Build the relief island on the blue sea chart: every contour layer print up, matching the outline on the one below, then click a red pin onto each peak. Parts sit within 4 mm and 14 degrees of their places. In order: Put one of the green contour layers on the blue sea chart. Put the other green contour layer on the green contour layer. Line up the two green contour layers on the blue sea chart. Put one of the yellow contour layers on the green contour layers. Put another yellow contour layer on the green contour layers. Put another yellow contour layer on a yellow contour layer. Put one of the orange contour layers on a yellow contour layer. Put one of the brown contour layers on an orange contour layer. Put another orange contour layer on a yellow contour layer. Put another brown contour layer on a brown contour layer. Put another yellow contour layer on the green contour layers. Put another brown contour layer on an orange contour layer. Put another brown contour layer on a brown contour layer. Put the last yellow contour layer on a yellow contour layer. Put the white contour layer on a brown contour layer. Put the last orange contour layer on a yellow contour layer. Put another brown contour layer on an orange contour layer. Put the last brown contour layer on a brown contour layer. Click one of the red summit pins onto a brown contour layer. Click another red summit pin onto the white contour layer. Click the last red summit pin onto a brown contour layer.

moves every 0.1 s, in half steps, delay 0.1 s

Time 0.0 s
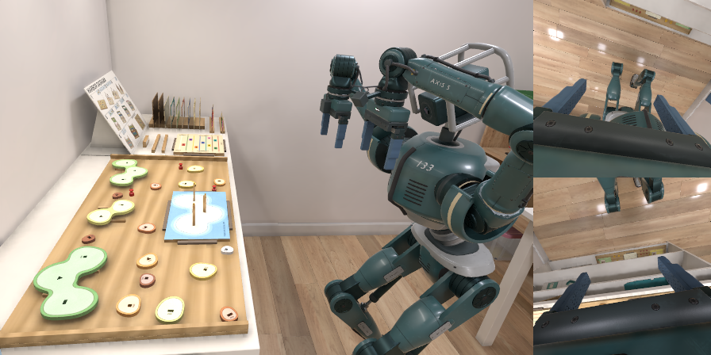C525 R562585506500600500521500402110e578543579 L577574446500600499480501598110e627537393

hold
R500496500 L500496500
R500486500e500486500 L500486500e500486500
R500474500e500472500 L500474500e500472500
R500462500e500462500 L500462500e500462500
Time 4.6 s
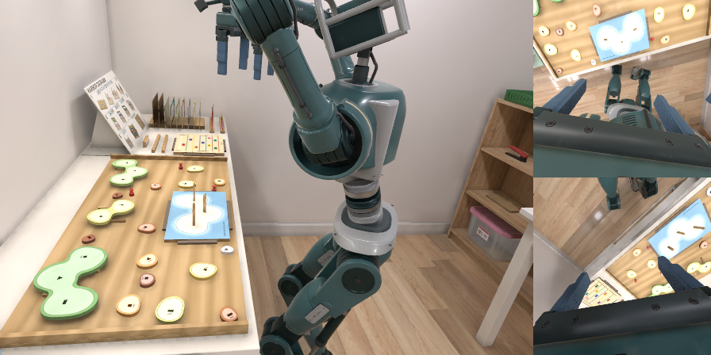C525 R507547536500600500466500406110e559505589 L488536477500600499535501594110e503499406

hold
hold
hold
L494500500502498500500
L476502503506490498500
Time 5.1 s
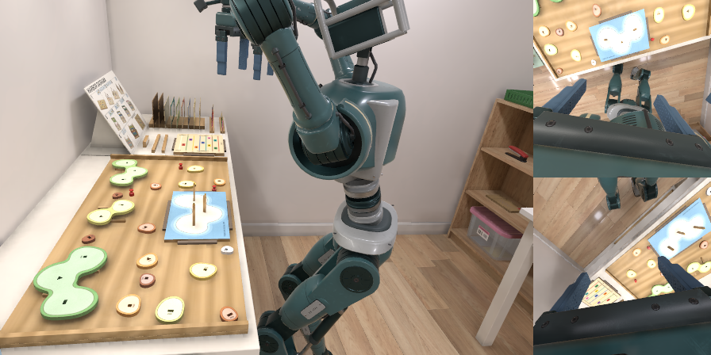C525 R507547537500600500466500406110e559505589 L487536477500600499535501594110e503499406

L450504503510478498500e476518497
L422508502514466496500e462532493
L392516496518454494500e454542489
L366528485520444492500e450552487
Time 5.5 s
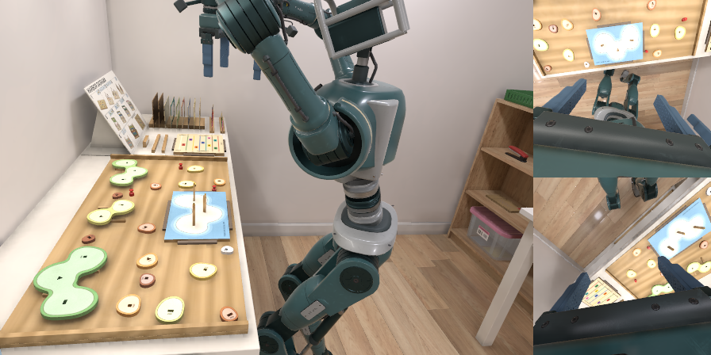C525 R507547537500600500466500406110e559505589 L475537478502600508516492598110e498503405

L345548467520432490500e448564481
L331570444518420488500e447574477
L326594416512412488500e451580475
L331620386504408486500e459586473
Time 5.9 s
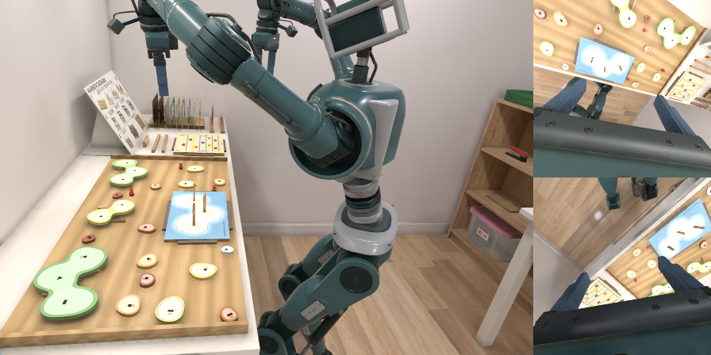C525 R507547537500600500466500406110e559505589 L441549469502597523463480591110e487516402

L349640359498406486500e465588471
L374650337492406486500e479584466
L406652324486412488500e487578466
L438642321480420488500e495570470
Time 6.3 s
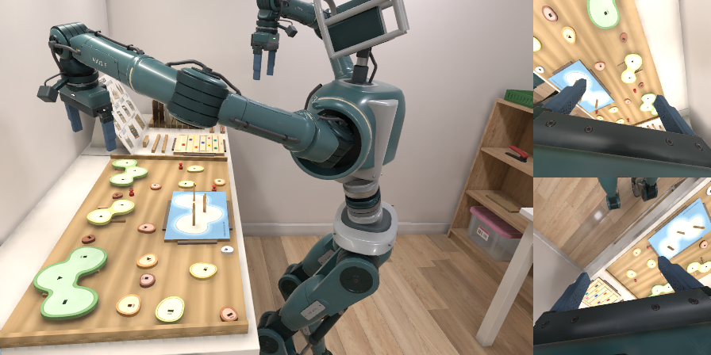C525 R507547537500600500466500406110e559505589 L411578438498598520412489546110e479535396

L464626331478430490500
L487604352478444492500
L499576382482458494500
L504548420488472498500
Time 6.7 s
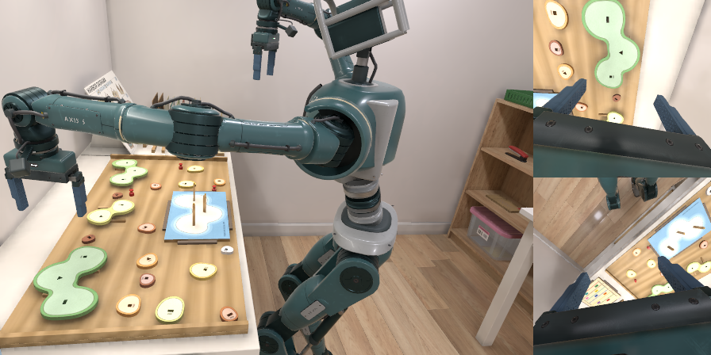C525 R507547536500600500466500406110e559505589 L404604405500600504400500502110e479548390

L503524460492486500500
hold
hold
L500500500500500500500
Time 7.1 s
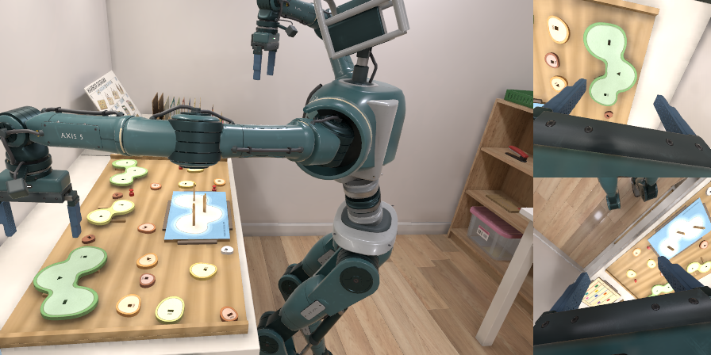C525 R507547537500600500466500406110e559505589 L405608397500600500400500492110e479550388

L500500500
L500506500
L500520500
L500540500
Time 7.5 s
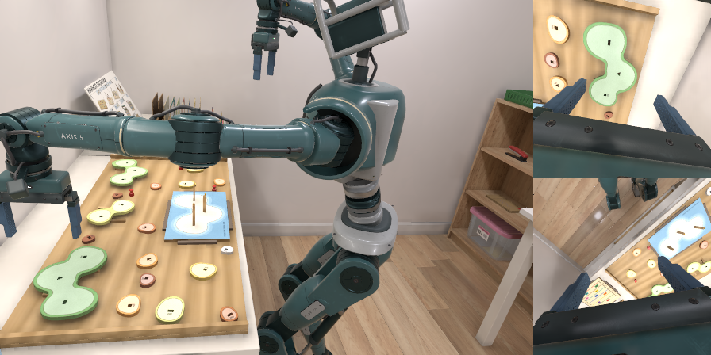C525 R507547537500600500466500406110e559505589 L405609397500600500400500492110e479551388

L500560500
L498572500
L500574500
L500566500
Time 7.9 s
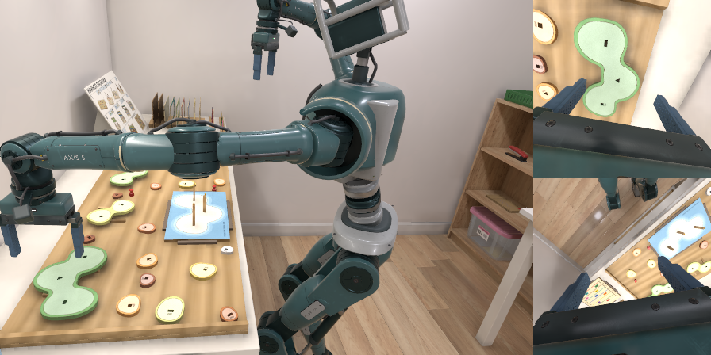C525 R507547536500600500466500406110e559505589 L404623397500600500400500492110e479555389

L500552500
L500534500
L500516500
hold
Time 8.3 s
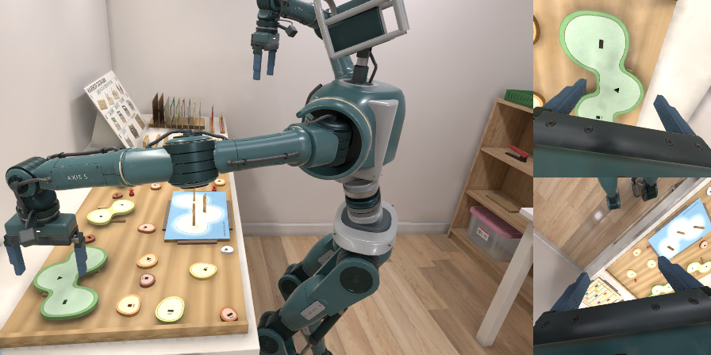C525 R507547537500600500466500406110e559505589 L405633397500600500400500492110e478561390

hold
L500516508
L500534514
L500534512
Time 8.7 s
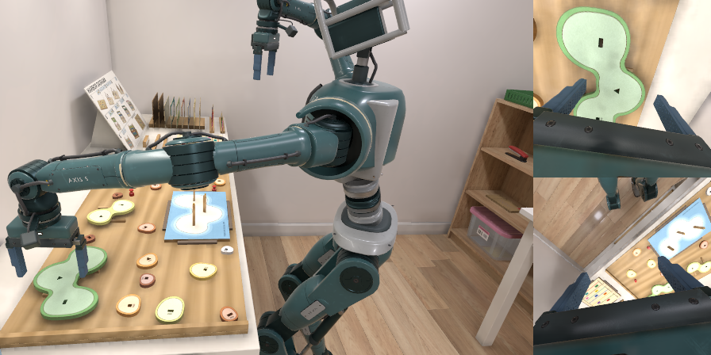C525 R507547537500600500466500406110e559505589 L405635398500600500400500492110e477561390

L500524504500498500467
L500512500
hold
hold
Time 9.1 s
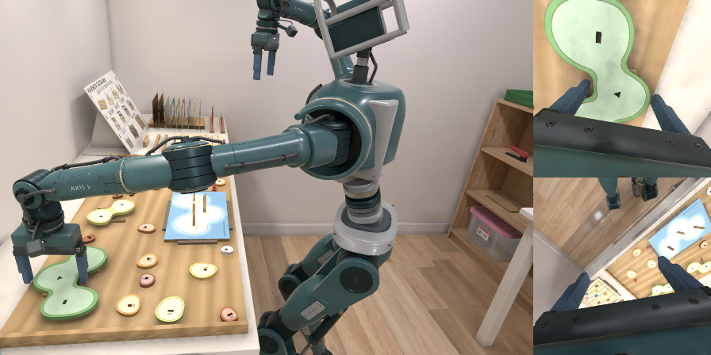C525 R507547537500600500466500406110e559505589 L405639399500600500400500491095e477564392

hold
hold
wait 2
L506486508500512500500
L516474522500526500500
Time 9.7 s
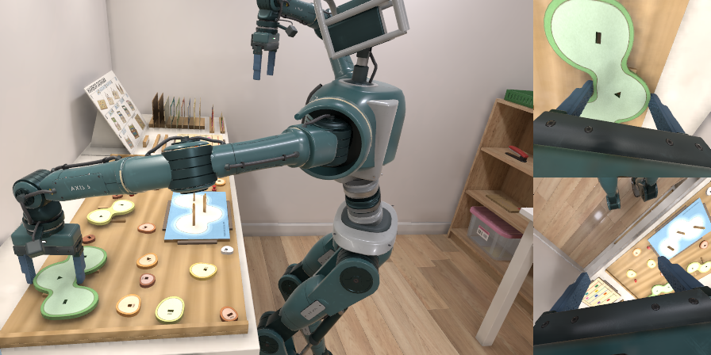C525 R507547537500600500466500406110e559505589 L405639399500600500400500491088e477564391

Re500500500 L533472539500544500500e521472468
L549476557500562500500e525474463
L560476571500578498500e525478467
L566476579500586498500e521484474
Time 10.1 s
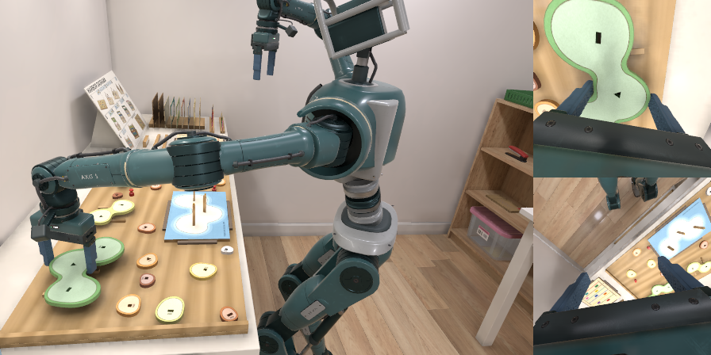C525 R507547537500600500466500406110e559505589 L411634407499600500403499523088e481559385

L568476583500590498500e516486482
L568474583500590498500e514488486
L568472581500590498500e506492494
L568474581500590498500e502488500
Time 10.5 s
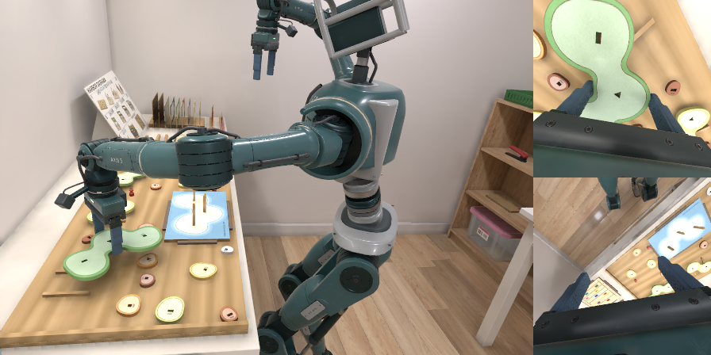C525 R507547537500600500466500406110e559505589 L426629424499600499437500578088e485556380

L568474583500590498500
L568474583500590498500
L566474583500590498500
L568476583500590498500
